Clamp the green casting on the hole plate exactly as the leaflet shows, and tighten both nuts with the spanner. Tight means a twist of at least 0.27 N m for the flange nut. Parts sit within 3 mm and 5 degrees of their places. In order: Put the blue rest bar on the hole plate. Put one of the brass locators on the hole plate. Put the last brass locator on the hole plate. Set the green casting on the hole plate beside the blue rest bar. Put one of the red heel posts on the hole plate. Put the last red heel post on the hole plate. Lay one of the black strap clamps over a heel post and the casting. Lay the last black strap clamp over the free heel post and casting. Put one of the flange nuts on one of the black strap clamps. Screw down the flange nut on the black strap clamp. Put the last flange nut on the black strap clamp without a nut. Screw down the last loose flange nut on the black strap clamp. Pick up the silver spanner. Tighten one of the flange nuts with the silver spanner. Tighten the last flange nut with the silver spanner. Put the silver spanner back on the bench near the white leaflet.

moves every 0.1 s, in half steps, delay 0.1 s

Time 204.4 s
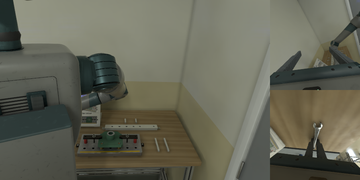C524 R367701485446584499502500400012e480608489 L352549482587507550544535417128e302614401

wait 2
R501484498500502500500
R503464499500504500500
R509434501500514500500
R520412506500522500500
R544402513500530500500
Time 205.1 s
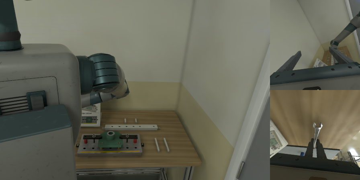C524 R368693485446584502496500400012e482607489 L352549482587507550544535417128e302614401

R568404521500534500500e572470507
R592424527500536500500e589470499
R609444531500536500500e600474490
R621468534500536500500e607480480
R625484535500536500500e607482472
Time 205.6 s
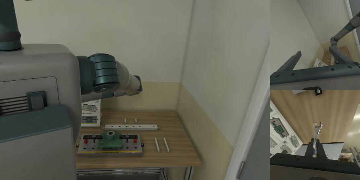C524 R389675492449584518467500406012e506600488 L352549482587507550544535417128e302614401

R628494534500536500500e604482466
R627496533500536500500e599480462
R618500532501534498500e589480463
R602506527501530498500e573482466
R573520520500522500500
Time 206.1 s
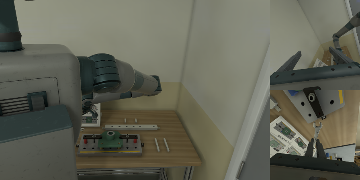C524 R414675499455584530445500417012e525597481 L352549482587507550544535417128e302614401

R546532511500514500500
R528532502
R522524493501504498500
R519512489
R518504488
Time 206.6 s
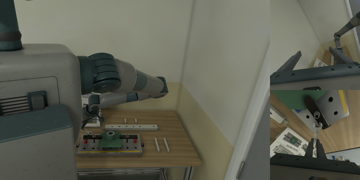C524 R424681500458584534438500422012e532597476 L352549482587507550544535417128e302614401

hold
hold
hold
hold
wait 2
R502496497499498502500
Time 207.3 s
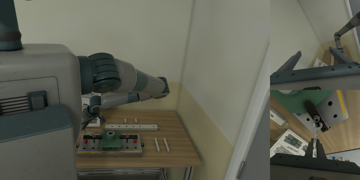C524 R425682499459584534437500422012e534597475 L352549482587507550544535417128e302614401

R505496496501498503500
R511496495
R513498492
R514498490
R517500489
